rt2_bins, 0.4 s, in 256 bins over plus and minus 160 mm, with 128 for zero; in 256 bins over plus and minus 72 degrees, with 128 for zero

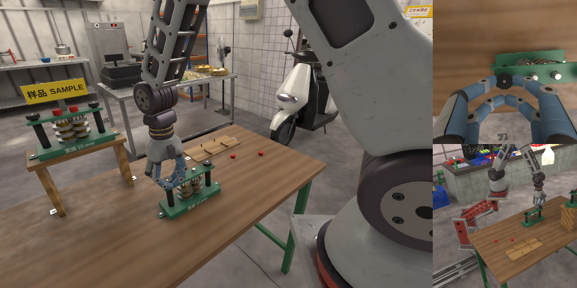R 665 -253 125, 0 1 -100, -77 -63 -1, 23, tips 18 -20 146, 18 19 146, -18 6 141, -18 -7 141. Base. Camera 501 223 516, 5 -87 -49, -100 -5 -2

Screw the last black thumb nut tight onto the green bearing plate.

0 138 130 128 128 128 44 239 128 128 128 127 127 128 128 128 128 128 128 128 128 128 128
